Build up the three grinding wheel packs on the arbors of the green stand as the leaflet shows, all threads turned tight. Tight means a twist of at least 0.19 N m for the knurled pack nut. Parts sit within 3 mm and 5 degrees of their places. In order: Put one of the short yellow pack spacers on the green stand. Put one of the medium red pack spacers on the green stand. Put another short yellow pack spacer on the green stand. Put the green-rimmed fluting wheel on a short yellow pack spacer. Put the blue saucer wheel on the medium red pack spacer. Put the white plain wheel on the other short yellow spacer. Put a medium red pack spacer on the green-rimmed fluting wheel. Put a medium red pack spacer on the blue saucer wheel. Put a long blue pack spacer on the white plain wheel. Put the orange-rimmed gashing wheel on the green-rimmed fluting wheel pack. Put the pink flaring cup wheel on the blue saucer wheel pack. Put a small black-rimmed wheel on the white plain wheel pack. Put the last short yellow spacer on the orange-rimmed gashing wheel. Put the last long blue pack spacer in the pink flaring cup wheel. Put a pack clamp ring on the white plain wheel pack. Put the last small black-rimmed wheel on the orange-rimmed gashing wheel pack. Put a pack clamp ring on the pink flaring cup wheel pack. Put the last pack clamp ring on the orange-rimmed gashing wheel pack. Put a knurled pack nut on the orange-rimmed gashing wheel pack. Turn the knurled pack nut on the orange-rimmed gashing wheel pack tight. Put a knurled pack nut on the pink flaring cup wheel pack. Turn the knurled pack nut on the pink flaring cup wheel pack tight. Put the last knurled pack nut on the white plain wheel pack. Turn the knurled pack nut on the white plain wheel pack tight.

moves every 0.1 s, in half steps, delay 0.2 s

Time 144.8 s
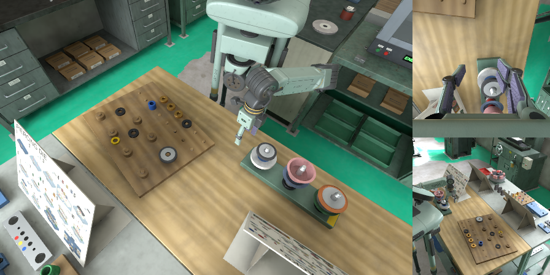C555 R541662371501600500571500571061e615630416

R390518513502512502500
R390518511500514502500
R392518509500514502500e423500432
R394518508500512502500e418516428
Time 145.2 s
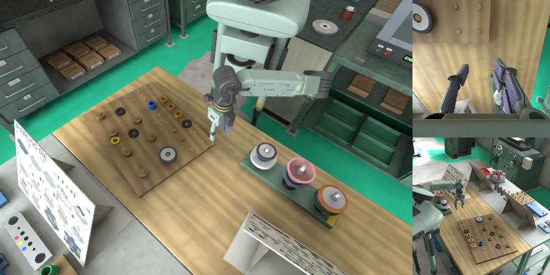C555 R517666375501600500577499564052e603627402

R392520507500512502500
R390520509500512502500
R390518511500512502500e401512450
R390518509500512502500e395528449
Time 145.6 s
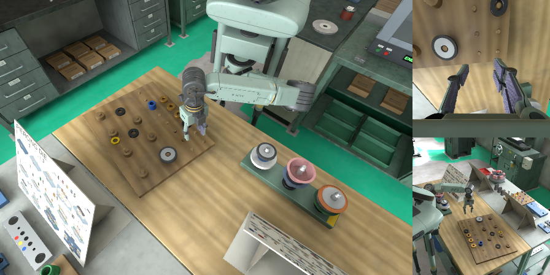C555 R494670377501600501583499556052e584628388

R392520507500512502500e396520461
R388520509498514502500
R392518509498512502500
R392518509500512502500
